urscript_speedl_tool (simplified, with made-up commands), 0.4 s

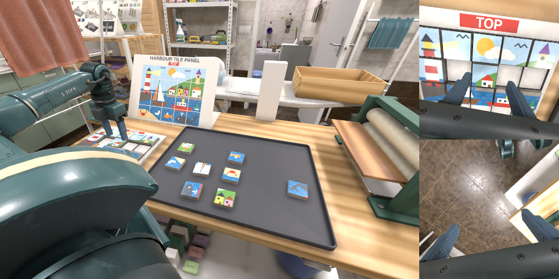R 486 97 -110, 0 100 0, -66 0 75, 110. L -332 337 534, 0 100 -1, 91 0 -40, 62. Base. Head 49 34. Camera 1195, 0 56 83, 100 0 0

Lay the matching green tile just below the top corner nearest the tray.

right: speedl(in_tool([0.000, 0.000, 0.000, 0.00, 0.00, 0.00]), a=5)
right: rq_move(0)
left: speedl(in_tool([0.048, 0.121, -0.017, 0.00, 0.01, 1.58]), a=5)
left: rq_move(111)
set_base([0.000, 0.000, 0.000])
set_head([0.00, 0.00])
